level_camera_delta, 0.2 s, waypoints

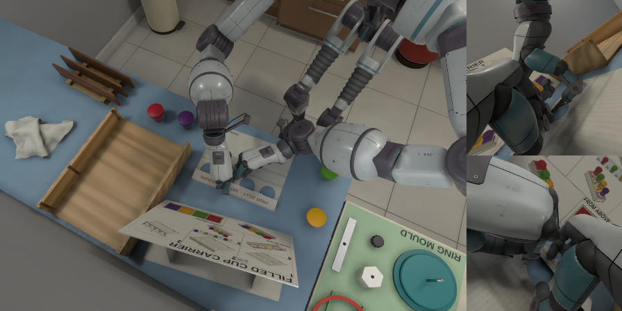R -42 947 336, 0 100 4, 4 4 -100, 27, tips 24 24 133, 25 89 134, 8 55 93. L 2 932 330, -51 80 -32, 74 60 31, 0, tips 30 -53 100, 30 -54 152, 8 -54 93. Camera 1735, -1 92 40, 100 1 0

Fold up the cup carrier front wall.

R500502501500500500501t500500500i499503502m500500501 L513490533491509499500t500498499i497500500m500500501
